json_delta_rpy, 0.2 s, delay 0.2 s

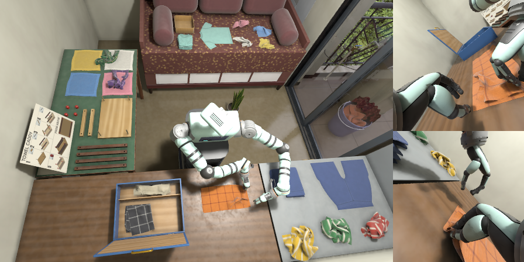R 424 230 27, 17 2 -98, 98 9 17, 0, tips 11 33 105, 15 43 105, 4 41 105. L 530 278 82, 5 -31 -95, -44 84 -30, 25, tips 13 -21 105, 18 -58 105, 4 -58 105. Base. Camera 722 -301 1580, -44 13 -89, 11 99 9

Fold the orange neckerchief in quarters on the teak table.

{"left": {"position": {"x": -0.7, "y": -7.3, "z": -4.9}, "rotation": {"roll": 3.4, "pitch": -0.4, "yaw": -5.9}, "grip": 0.21, "thumb": {"thumb_x": 0.1, "thumb_y": 1.1, "thumb_z": 0.8}, "index": {"index_x": 0.0, "index_y": -0.6, "index_z": 0.0}, "middle": {"middle_x": 0.0, "middle_y": 0.4, "middle_z": 0.0}}}
